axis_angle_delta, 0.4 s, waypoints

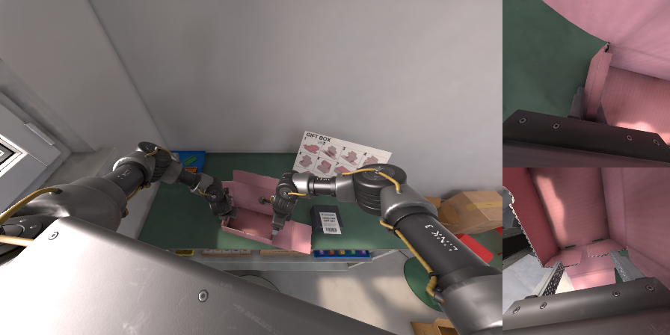R 427 -8 876, 0 1 -100, 100 1 0, 87. L 429 232 802, 24 1 -97, 2 -100 0, 9. Base. Camera 117 22 1625, 60 18 -78, 29 -96 0

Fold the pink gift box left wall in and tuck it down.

right position: 0.0 -0.2 -1.2; rotation: -0.75 0.66 0.02 0.3; gripper: 8.8
left position: 0.3 -0.2 -1.2; rotation: -0.48 -0.87 0.00 0.7; gripper: 0.8
base: 0.0 0.0 0.0
